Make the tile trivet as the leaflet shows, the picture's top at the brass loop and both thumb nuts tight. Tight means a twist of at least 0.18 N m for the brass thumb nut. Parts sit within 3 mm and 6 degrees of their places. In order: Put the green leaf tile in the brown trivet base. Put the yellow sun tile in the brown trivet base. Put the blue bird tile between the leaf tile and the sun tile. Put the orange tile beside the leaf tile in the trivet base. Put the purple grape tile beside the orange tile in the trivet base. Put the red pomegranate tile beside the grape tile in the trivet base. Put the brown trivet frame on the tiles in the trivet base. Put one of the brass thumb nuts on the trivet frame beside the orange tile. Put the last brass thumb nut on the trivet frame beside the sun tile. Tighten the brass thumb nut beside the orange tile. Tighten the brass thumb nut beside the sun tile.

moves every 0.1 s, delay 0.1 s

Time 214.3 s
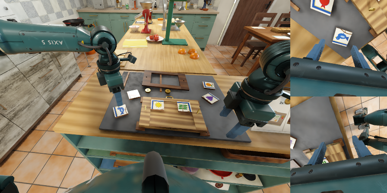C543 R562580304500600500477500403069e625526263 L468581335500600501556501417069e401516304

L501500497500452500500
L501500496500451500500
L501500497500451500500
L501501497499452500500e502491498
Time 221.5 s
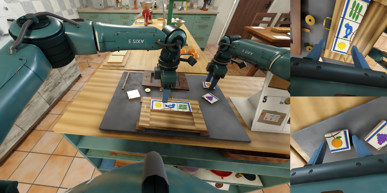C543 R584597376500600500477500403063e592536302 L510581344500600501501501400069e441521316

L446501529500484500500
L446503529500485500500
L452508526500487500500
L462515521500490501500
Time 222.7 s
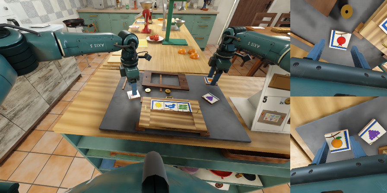C543 R581586373500600500487500401055e595530299 L481589359500600500529500404069e421526315

R470484462499469500500
R463494455500462500500
R459499451500456500500
R458500449499454500500
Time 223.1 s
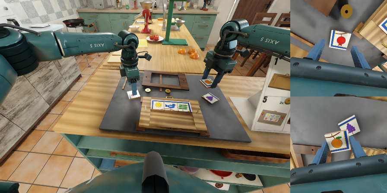C543 R566581355500600501541501409055e605526290 L481589359500600500529500404069e421526315

R459500450499454501500
R459500450499454501500e505496494
R460502451499457500500
R461504453499460500500
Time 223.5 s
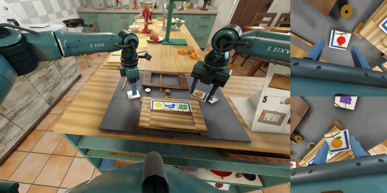C543 R549581334500600500588500453055e608525287 L481589359500600500529500404069e421526315

R468510461499467500500
R476517471500476501500
R485519482500486501500
R493513492499494500500
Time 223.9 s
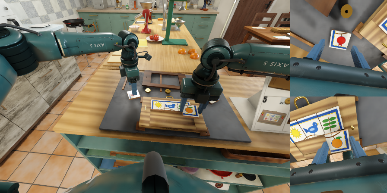C543 R538587321500600500599500489055e607527290 L481589359500600500529500404069e421526315

R497507498499498500500
hold
hold
hold
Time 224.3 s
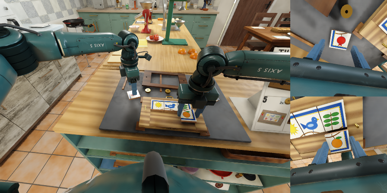C543 R537589320500600500600500490055e606528290 L481589359500600500529500404069e421526315

R500502500
R500504500
R499505500
R499504500
R500505501
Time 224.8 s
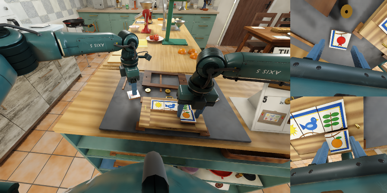C543 R537590320500600500600500490055e606528290 L481589359500600500529500404069e421526315

R500506502
R500505502
R500504501
R501502500
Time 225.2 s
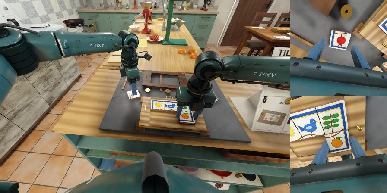C543 R537593321500600499600500490055e606530291 L481589359500600500529500404069e421526315

R502501499
hold
hold
R501501500500500500515
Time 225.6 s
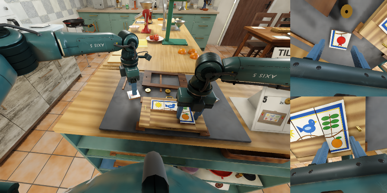C543 R538593321500600500600500490055e606530291 L481589359500600500529500404069e421526315

R500501500500500500508
R500500500
hold
R500498500
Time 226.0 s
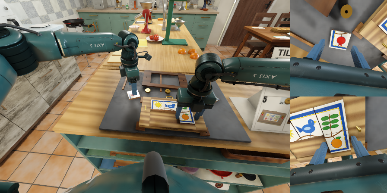C543 R538594321500600500600500490063e606530290 L481589359500600500529500404069e421526315

R500493500
R501486500500501500500
R505477504500503500500e501487496
R511472509500507500506
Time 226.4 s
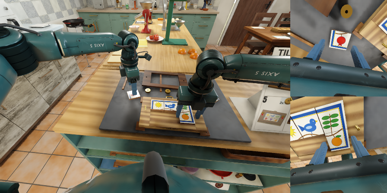C543 R538589321499600500599501489063e607527289 L481589359500600500529500404069e421526315

R522478517500514500500
R532489526500521500500
R541496534500528500500
R547499538500533500500
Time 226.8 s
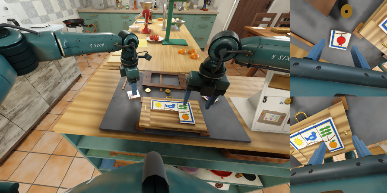C543 R547582328499600500595501470069e610525286 L481589359500600500529500404069e421526315

R548501539500535500500
R547503538500533500500e501501499
R539511532500527499500
R530517526500520499500
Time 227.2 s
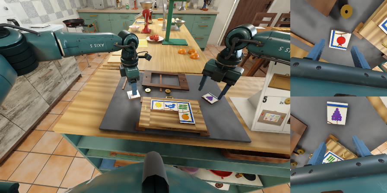C543 R570582346499600500565500424069e612527284 L481589359500600500529500404069e421526315

R517518515500511499500
R508515507501505500500
R503509503501502500500
hold
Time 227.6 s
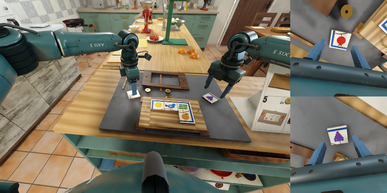C543 R576589352499600500553500415069e611530285 L481589359500600500529500404069e421526315

hold
hold
R500504499500502499500
R500509499500503499500
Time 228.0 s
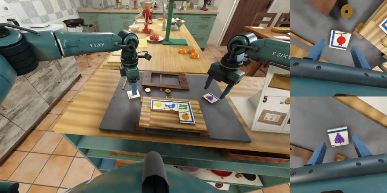C543 R577590352500600500552500414069e611530285 L481589359500600500529500404069e421526315

R499516500500503500500
R499519500
R500515500
R500509500500500500479
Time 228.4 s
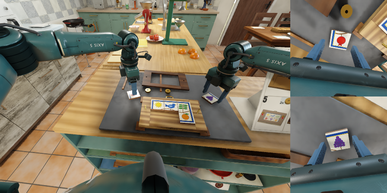C543 R576597352500600500549500413069e611533286 L481589359500600500529500404069e421526315

hold
hold
hold
R500499500
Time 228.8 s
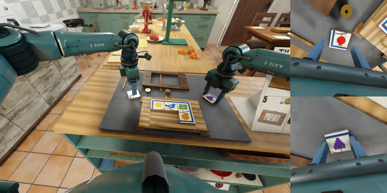C543 R576598352500600500549500413055e611533286 L481589359500600500529500404069e421526315

R500493500
R500485499500501500490
R497473498500505500500
R493465496500511500500
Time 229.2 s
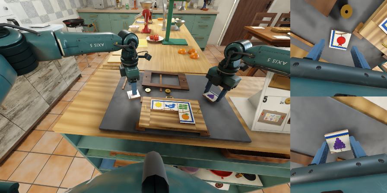C543 R576593351500600500548500412055e611532285 L481589359500600500529500404069e421526315

R485469491500521500500e498483499
R477478487499531500500
R468489482499540500500
R462497478500546500500
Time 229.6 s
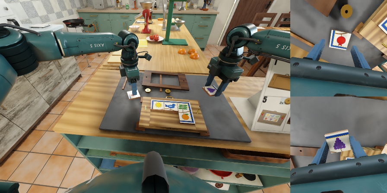C543 R567581346500600500505500400055e610525285 L481589359500600500529500404069e421526315

R456500475500548500500
R454500474500549501500e489490508
R453500473500549501500e486488510
R454500473500549501500e483488512
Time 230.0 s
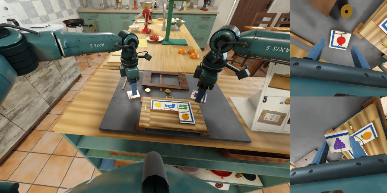C543 R547581335501600500437501422055e606521289 L481589359500600500529500404069e421526315

R455500474499549501500e480487513
R459501477499548501500
R465505480500545500500
R473509485500538500500
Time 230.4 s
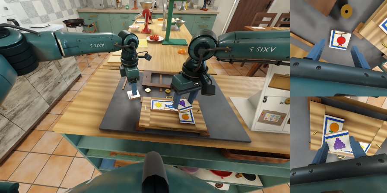C543 R529582325500600500402500481055e597516294 L481589359500600500529500404069e421526315

R482515490500527501500
R489519494500517501500
R495514497500508500500
R499506499
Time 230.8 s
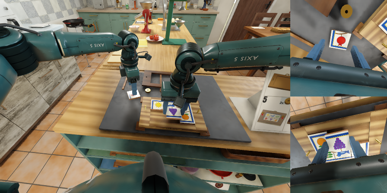C543 R523588322500600500400500509055e593517297 L481589359500600500529500404069e421526315

R500501500
hold
hold
R500502500
R500504500500501500500
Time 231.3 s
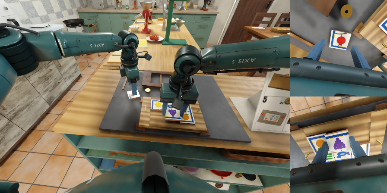C543 R523589322500600500400500509055e593518298 L481589359500600500529500404069e421526315

R499504499
R499504500
R501505501
R503505502
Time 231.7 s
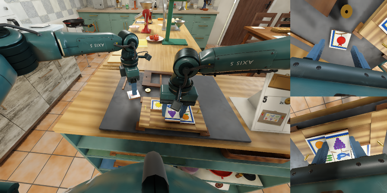C543 R523591322500600500401500510055e592518298 L481589359500600500529500404069e421526315

R502504501500500497500
R500502500499500494500
R500501500499500493500
R500501500500500495500
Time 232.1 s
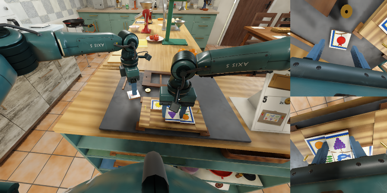C543 R524593322506600499401506510055e589518300 L481589359500600500529500404069e421526315

hold
hold
hold
R501500500500500500514
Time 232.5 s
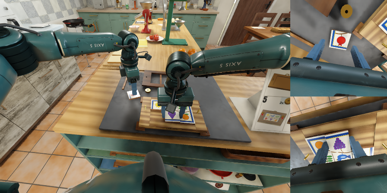C543 R524593322509600500401509510055e588518300 L481589359500600500529500404069e421526315

R501500500500500500508
hold
hold
R499496499 L500502499
